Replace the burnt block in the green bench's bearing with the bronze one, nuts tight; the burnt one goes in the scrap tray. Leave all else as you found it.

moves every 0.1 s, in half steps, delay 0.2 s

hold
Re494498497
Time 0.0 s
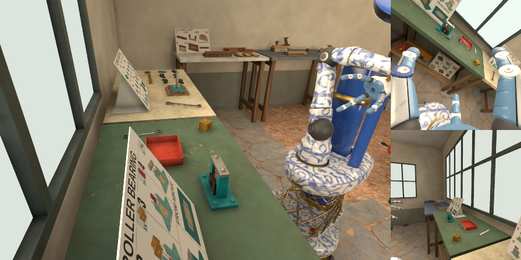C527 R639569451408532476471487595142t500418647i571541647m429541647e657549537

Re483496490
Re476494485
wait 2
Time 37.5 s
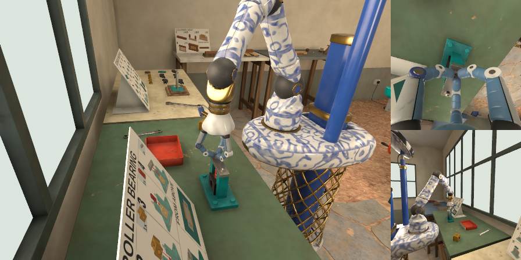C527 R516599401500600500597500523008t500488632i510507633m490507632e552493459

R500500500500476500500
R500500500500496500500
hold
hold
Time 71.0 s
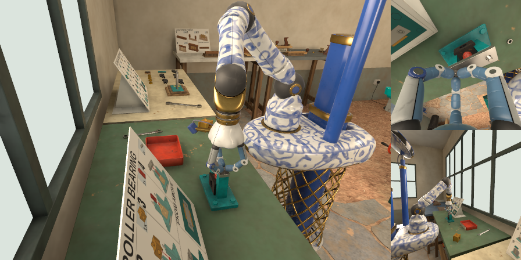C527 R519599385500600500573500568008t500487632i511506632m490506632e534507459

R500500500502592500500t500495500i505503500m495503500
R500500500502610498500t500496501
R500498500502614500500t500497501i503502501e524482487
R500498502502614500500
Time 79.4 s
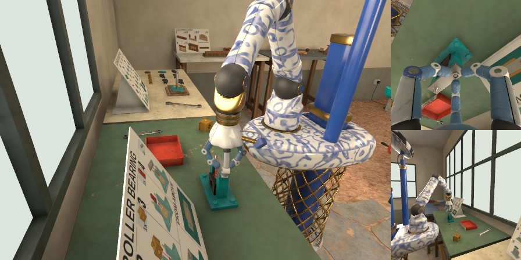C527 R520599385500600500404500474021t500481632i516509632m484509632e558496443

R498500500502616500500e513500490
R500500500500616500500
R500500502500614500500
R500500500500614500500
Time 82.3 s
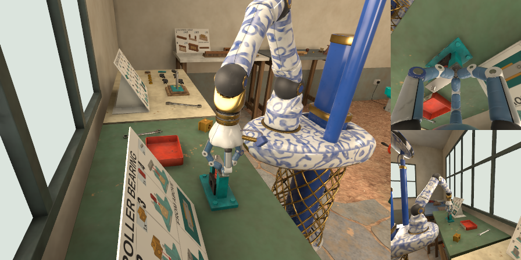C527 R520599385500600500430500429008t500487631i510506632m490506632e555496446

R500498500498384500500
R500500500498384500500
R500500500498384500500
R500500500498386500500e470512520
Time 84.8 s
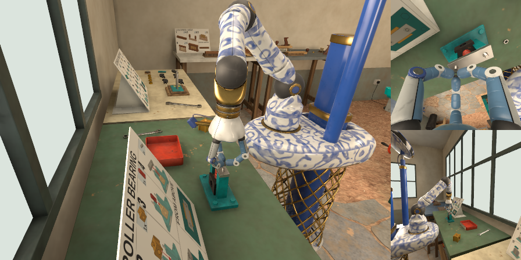C527 R520594384500600500575500566008t500488631i511505632m490506632e535506459

R505500479502566500500
R508500471500582500500e514496470
R508498467500594500500
R508498467502600500500
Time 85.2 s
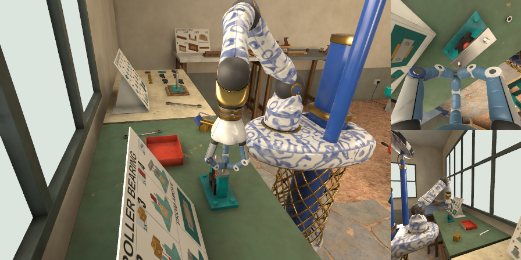C527 R521594380500600500596500528008t500488631i511505632m490506632e538505454

R510500466502600500500
R510504468500598500500
R506508473500600500500
R507516475500600500500
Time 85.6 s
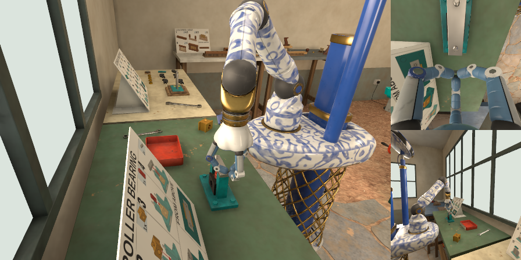C527 R522595372500600500589500455008t500488631i511505632m490506632e543504446

R507522477500600500500
R505526479502602500500
R505526479502600498500i495496497m504495495
R505528479500600500500
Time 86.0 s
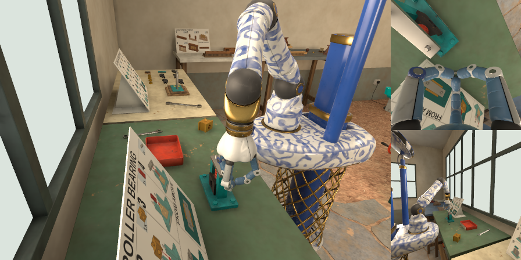C527 R524599367500600500534500406008t500488631i511505632m490506632e547505438

R505530481500596500500
R504536483500584500500
R502546486500568500500
R503558492500546500500
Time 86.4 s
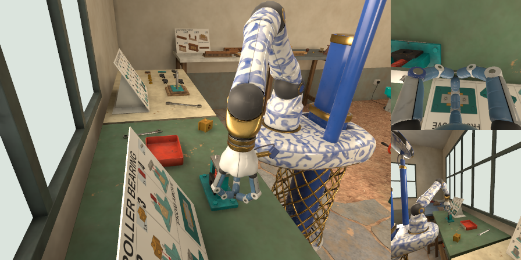C527 R525606363500600500465500406008t500487632i510505632m490505631e550508431

R501566496500526500500e489528479
R500564500m505497496e486528484
R500554500e488524486
R502538502e492516489
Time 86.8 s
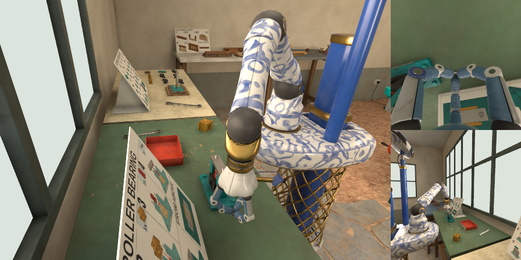C527 R525620362501600500444501417008t500487632i511505632m490505631e548514426

R502522500498500502500e497510492
R500512500
hold
R500504502
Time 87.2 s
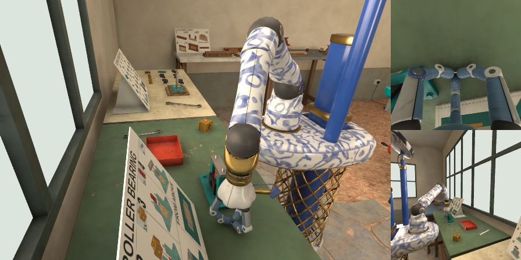C527 R525625361500600500444500417008t500487632i511505632m490505631e547516424

hold
Rm505498497
hold
R500502502502500498500t500503498i496497497m503498498
Rt500501499i499499499m501499499
Rt500499500i501500500m499500500
Rt500498500i501501500m499501500
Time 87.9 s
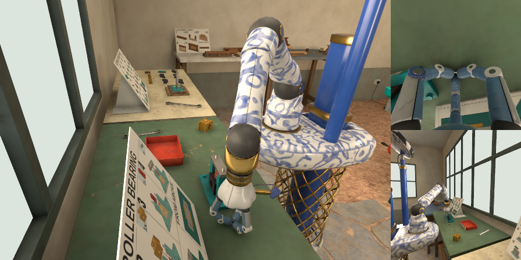C527 R525625362500600500443500418008t500487631i511505632m490505631e547517424

Rt500497500i502501500m498501500
Rt500497500i503502500m497502500
Rt500494501i506504501m495503501
Rt500489502i510507501m490506502
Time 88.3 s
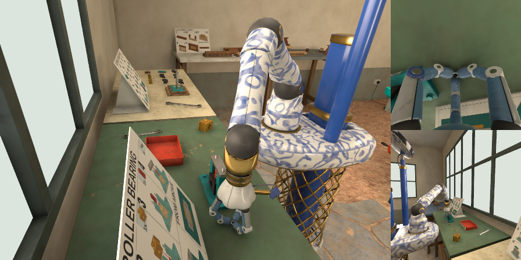C527 R525626362500600500444500417012t500485631i512506632m488506631e547517424

Rt500485502i513508501m486509502
Rt500486505i515509507m484510508
Rt500483512i513508511m484510513
Rt500479513i517510513m485509512
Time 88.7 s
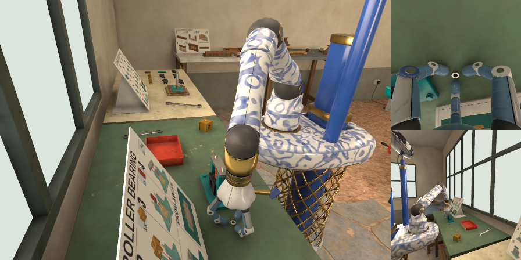C527 R525626362500600500444500417039t500472633i523513633m477513633e547517424

Rt500474509i521513509m475515510
Rt500470504i530518505m467520506
Rt500467500i536521500m461524500
Rt500468496i534519495m460524495
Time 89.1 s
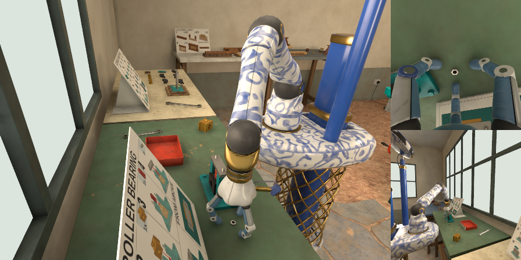C527 R525622361500600500444500417080t500450646i544526647m462521646e548515425

Rt500488499i518510496m460524494
Rt500503502i496497501m462523492
Rt500508503i487492503m483511493
R496516503t500513503i491495504m498501500
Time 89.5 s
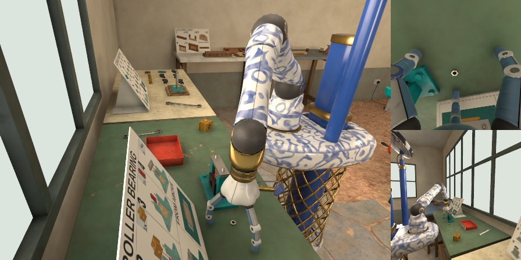C527 R526624361498600500444499417142t500421643i574543643m427542643e548516424

Rt500520504i483491507m520489509
Rt500528504i474485508m533480511
R496516501499500504500t500533504i465480507m541476510
Rt500528502m537479507
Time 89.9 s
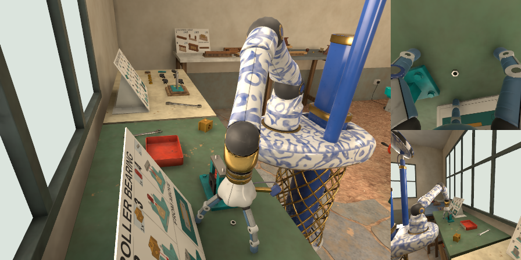C527 R525623362502600501443501418142t500424645i570540645m424544643e547516424

Ri474485503m530483504
R500524502m525486502
R503516504
R503494504
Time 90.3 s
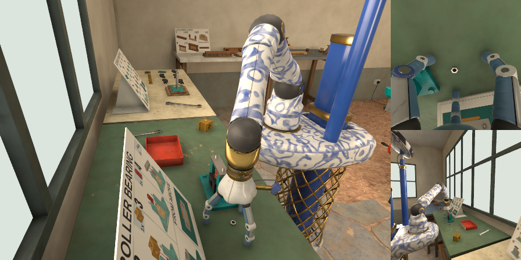C527 R525622361498600499443498418099t500452648i553529650m444531650e548515425

R503466506t500476499i510507495m492506496
R499430506502496498500t500476499i519512494m481511495
R496404515502488498500i517510496m483510496
R492400527502476498500t500494499
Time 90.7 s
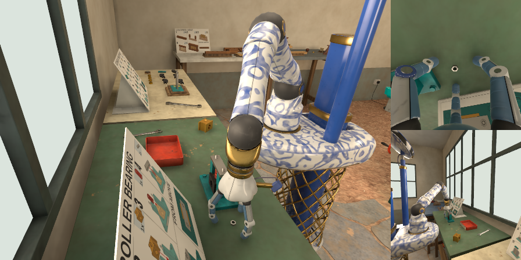C527 R525614362499600499445499417108t500436648i553531649m447531649e550511428

R489404540500464500500
R486420558500452500500
R483438571502444500500
R480462577502442500500
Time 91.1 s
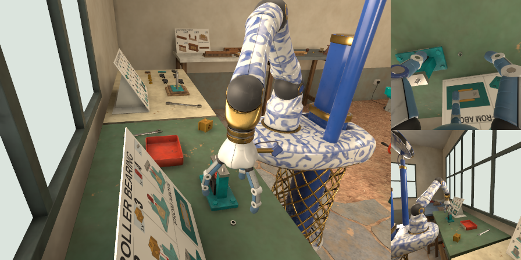C527 R523594371499600499467499405122t500431647i559534647m441534647e552500440

R481482579500442498500
R483498571500450498500
R486510556502460500500
R491518536502474500500
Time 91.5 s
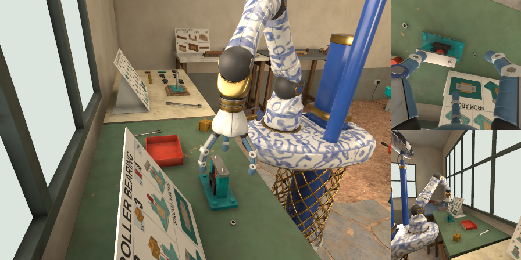C527 R520589385500600499504499400122t500431647i560534647m440534647e554494453

R495520519502488500500
R497516508
R500512502500498500500
hold
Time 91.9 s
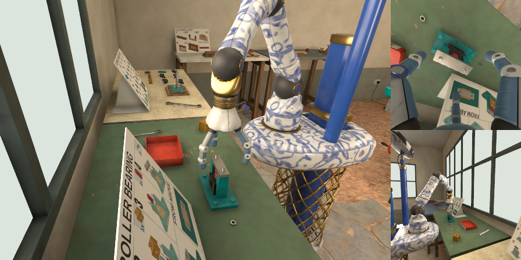C527 R518592392500600500521500402122t500431647i560534647m440534647e553494455

hold
hold
R500508500
R502516500
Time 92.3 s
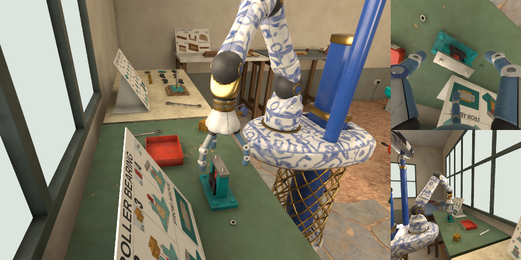C527 R518593392500600500522500402122t500431647i560534647m440534647e553494455

R502524502
R500526502
R500522500
R500516500
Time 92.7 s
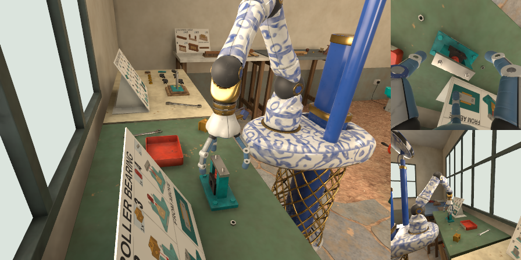C527 R518597392500600500522500402122t500431647i560534647m440534647e551495454

R500510502
hold
R500500500
hold
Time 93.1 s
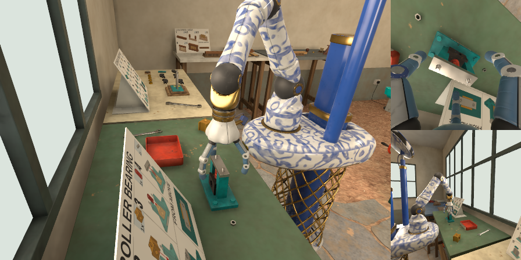C527 R518600392500600500522500402122t500431647i560534647m440534647e551496453

Rt500509501i494496501m507496501
Rt500510501i488493502m512493502
Rt500509501i487493502m512493502
Rt500507500i487493501m512493501
Rt500505499i488493500m512493500
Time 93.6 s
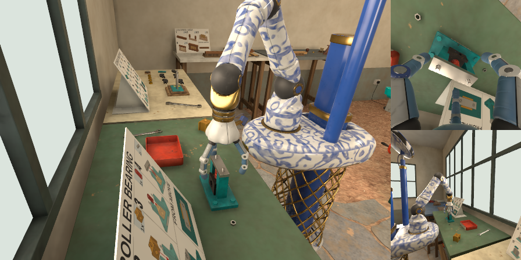C527 R518600392500600500522500402100t500440648i550529649m450529648e550496453

Rt500504499i488493499m512493499
Rt500504499i488493499m512493499
Rt500507498i488493498m512493498
Rt500508498i488493497m512493497
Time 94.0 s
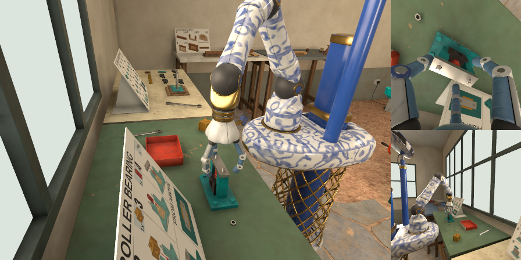C527 R518600393500600500522500402075t500444647i535520648m465521648e551496453

Rt500509499i488493497m512493497
Ri489493496m511493496
Rt500508501i489494496m510494496
Rt500506502i490494496m510494496
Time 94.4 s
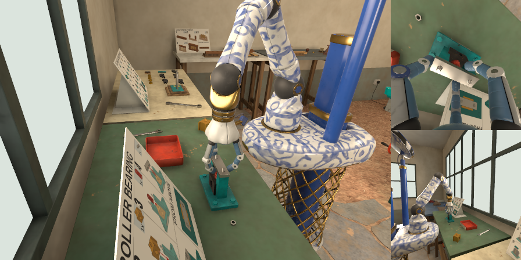C527 R518601393500600500522500402052t500447645i521512645m478512645e550496454

Rt500506503i489494495m511495495
R500494498498500500500t500505503i489495495
R500492500494500499500t500506501i489496495
R500488500t500506499i489497495
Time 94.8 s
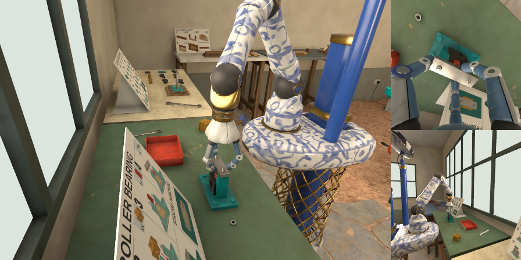C527 R518600393500600499522499402050t500445649i519509644m480510644e551495454

R500482498t500503497
R502480498
R502480500
R500478500
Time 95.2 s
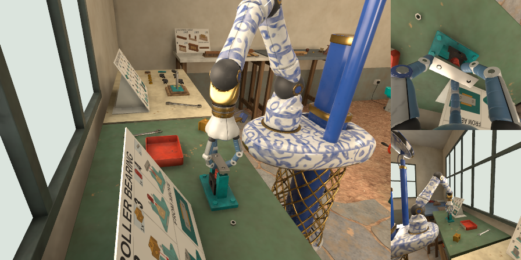C527 R518597393501600497522497402050t500444646i519509644m479510644e552494455

R500476500
R500484500t500502501
Rt500503501
R498496500t500504501
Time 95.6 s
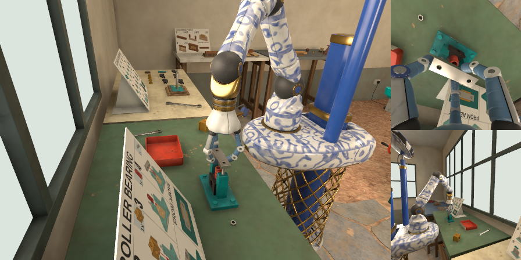C527 R518593392501600497522497402050t500444646i519509644m479510644e554493456

Rt500506501
Rt500507500
Rt500508500
R502498500
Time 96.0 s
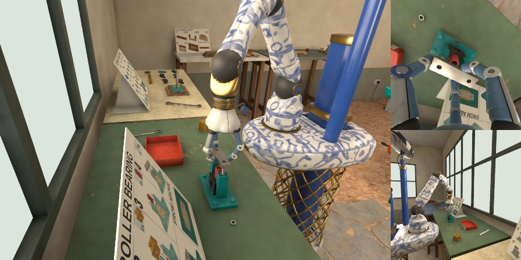C527 R518593392501600497522497402049t500446647i519510644m479510644e554493456

R513498504
R527496508
R550494513502500502500
R571498519504500501500
R586514521
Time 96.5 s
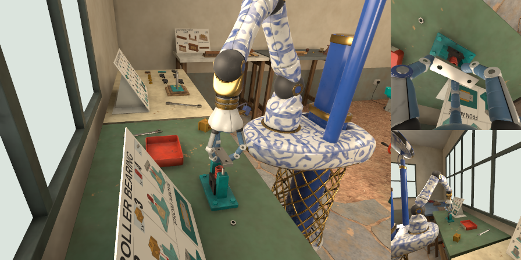C527 R522593394501600497522497402049t500446647i518510644m479510644e558491458

R584536521502500500500
R567560517
R548580514502500498500
R527586508502500498500
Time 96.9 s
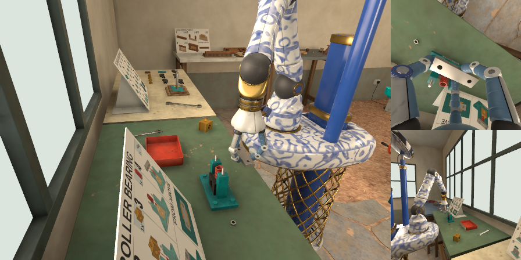C527 R539598398499600499522499402049t500446647i519510644m479510644e565488458

R515582506
R509568505
R504552501
R500532500
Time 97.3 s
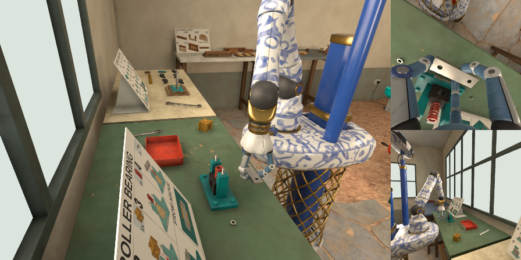C527 R545618399501600500522500402049t500446647i518510644m479510644e557493450

R500518500
R500508502
R500508500t500499499
R500508500t500498499
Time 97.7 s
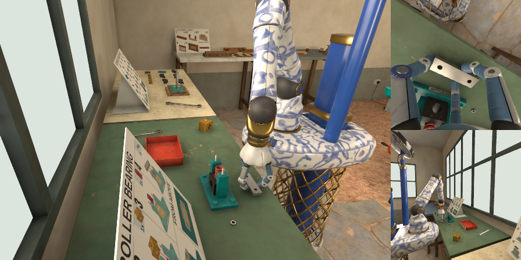C527 R545623399500600501522501402049t500447647i518510644m479511644e556495446

Rt500497499
Rt500498500
Rt500499501
Rt500491500i506503499m494504500
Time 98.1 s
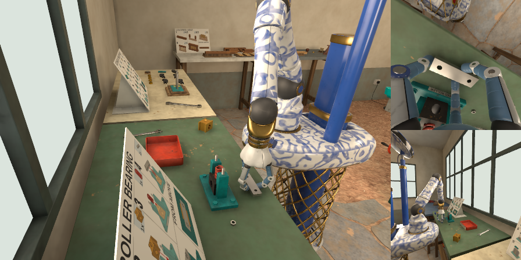C527 R545623399500600501522501402050t500445645i519510644m479510644e555496446

Rt500487499i505503499m495503499
Rt500483497i505503498m495503498
Rt500483496i506504499m494503499
Rt500488497i508505500m492504500
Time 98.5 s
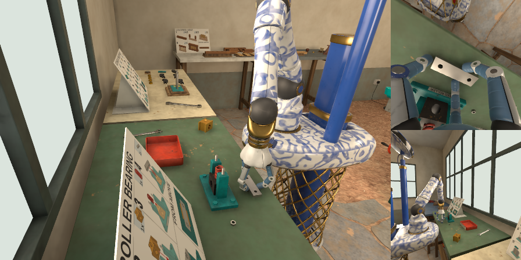C527 R545623399500600501522501402061t500436645i522512643m476512643e555496446

Rt500497501i507504501m489505502
R500502500t500507503m489505502
R500500500t500511503i504502502m492503502
Rt500513503i504502503m496502503
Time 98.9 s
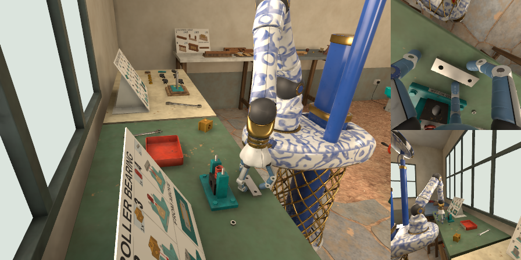C527 R545624399500600500522500402080t500424643i530516642m470516642e555496446

Rt500514503i502501502m502499503
Rt500513503m505498502
Ri500500499m506497501
Rt500503501i499499499m508496500
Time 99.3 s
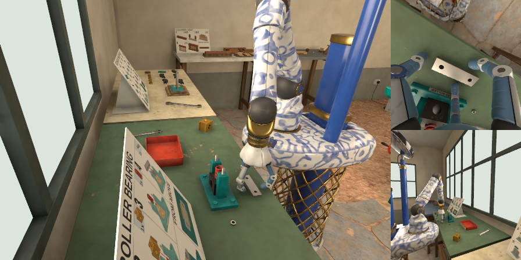C527 R545623399500600500522500402075t500437647i533518645m467517645e556495447

Rt500496500m506497499
R502502498t500491498i499499499m502499498
R500492500t500490498m497502499
R500468500t500492498
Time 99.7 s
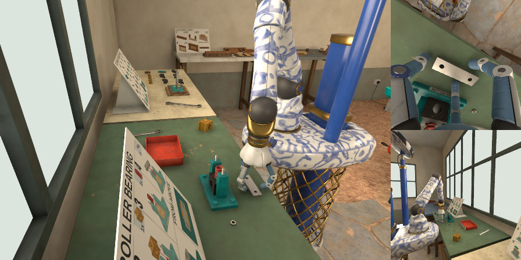C527 R545623399500600501522501402070t500437647i532517644m473514644e556496446

R498444500498502500500t500500499i499500501m498502501
R492422499500512500500t500505501i497500501m500501501
R481410496500528500500t500506501i497499501m501500501
R466412490500550498500t500504501i498499501m501500501
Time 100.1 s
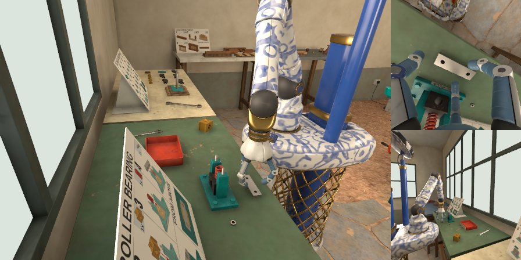C527 R544612399500600500518500402076t500430645i530517644m471516644e561491453

R454420488502570498500t500502501m501500501
R442438486502586498500i500500501m500500501
R435458485502596500500i500501501m500501501
R431476483502600500500i500501501m499501501
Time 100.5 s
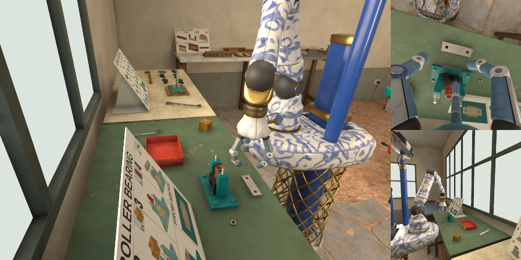C527 R537596398500600500478500402071t500434646i528516645m471516645e566488457

R431488483502600500500i501501501
R435498485500590500500i501500501
R444506487500578500500
R460516491500558502500
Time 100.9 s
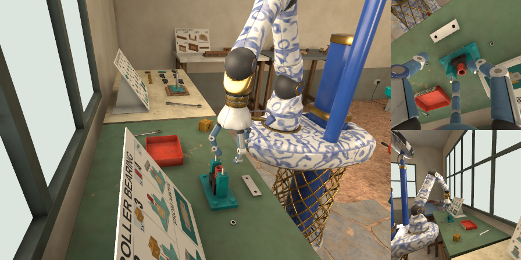C527 R521591394501600500414501449073t500435647i529517646m471517646e561491452

R475526495500536502500
R488536498500518502500
R496542501
R500540502
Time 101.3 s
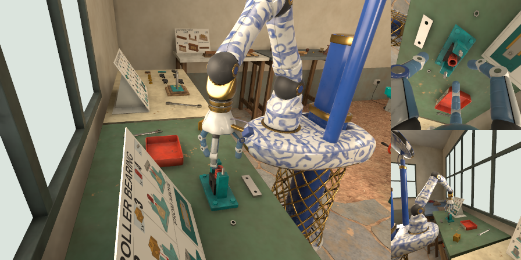C527 R515596392501600501403501477073t500435647i530517646m470517646e557494448

R500532500
R502522500
R502514500
hold
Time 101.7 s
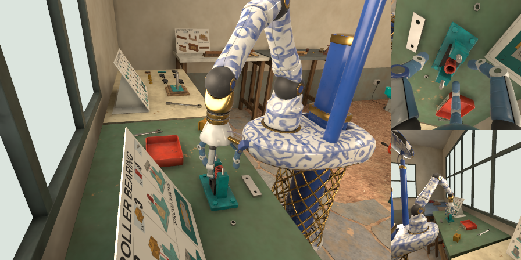C527 R514604392500600501402500479073t500435647i530517646m470517646e554496446

hold
hold
R500500500t500512501i497498501m503498501
Ri493496498m507496498
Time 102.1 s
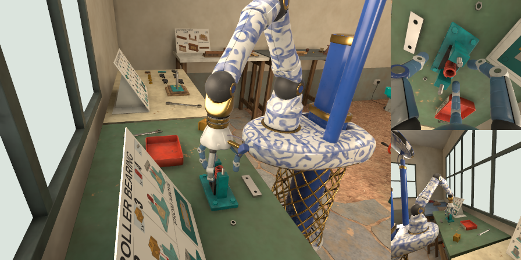C527 R515605392500600501402500478073t500435647i530517646m470517646e554496446

Rt500512501i493496498m507496498
Rt500511500i493496498m507496498
Rt500510500i493496497m507496497
Rt500509500i493496497m507496497
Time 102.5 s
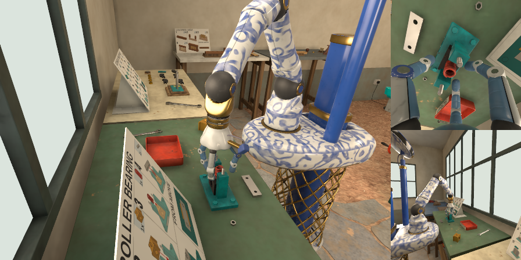C527 R515605392500600501402500478052t500450648i523513645m478513645e554496446

Rt500508500i493496497m507496497
Rt500508500i493496497m506496497
Rt500508500i494497497m506496497
Rt500508500i494497497m506496497
